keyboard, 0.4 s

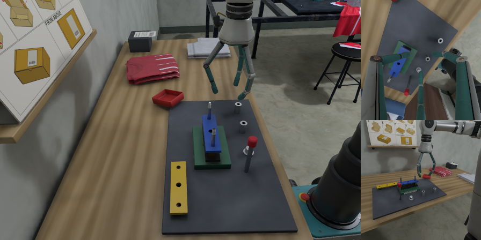R 129 381 584, 0 100 0, 100 0 0, 70, tips 0 -41 199, 36 21 200, -35 21 199. Camera 542, -2 64 77, 100 4 0

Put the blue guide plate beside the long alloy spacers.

> a35 f1 s60 x1
